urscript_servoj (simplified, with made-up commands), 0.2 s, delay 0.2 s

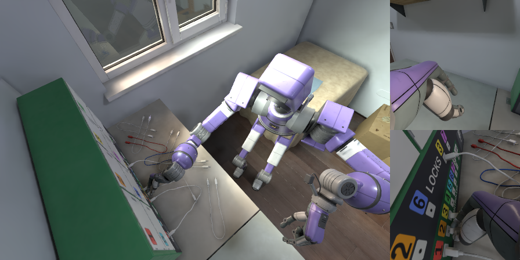R joints 75 26 -22 79 -2 -90 143, 695 -358 52, 80 1 -60, -30 -86 -41, 0, tips 5 39 123, 16 58 126, 7 45 63, -10 43 56. L joints 120 68 -61 129 58 -79 99, 537 202 303, 43 -44 -79, -85 -50 -19, 13, tips 15 -27 124, 15 -67 125, 6 -44 74, -10 -40 66. Torso joints 343. Base. Camera 717 36 1006, -40 -37 -84, -59 81 -7
right: servoj([1.3079, 0.4454, -0.3781, 1.3792, -0.0373, -1.5627, 2.4960])
right: rq_move(255)
right: set_thumb([0.005, 0.039, 0.123])
right: set_index([0.016, 0.058, 0.126])
right: set_middle([0.007, 0.045, 0.063])
right: set_ring([-0.010, 0.043, 0.056])
left: servoj([2.1000, 1.1849, -1.0652, 2.2510, 1.0061, -1.3719, 1.7323])
left: rq_move(221)
left: set_thumb([0.015, -0.027, 0.124])
left: set_index([0.015, -0.067, 0.125])
left: set_middle([0.006, -0.044, 0.074])
left: set_ring([-0.010, -0.040, 0.066])
set_torso([0.343])
set_base([0.000, 0.000, 0.0000])

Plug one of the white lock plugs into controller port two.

right: servoj([1.2930, 0.4550, -0.3690, 1.4001, -0.0289, -1.5502, 2.4902])
right: set_thumb([0.005, 0.038, 0.123])
right: set_index([0.016, 0.059, 0.126])
left: rq_move(220)
left: set_thumb([0.016, -0.026, 0.124])
left: set_index([0.015, -0.066, 0.125])
left: set_ring([-0.010, -0.040, 0.067])
set_base([0.000, 0.000, 0.0007])
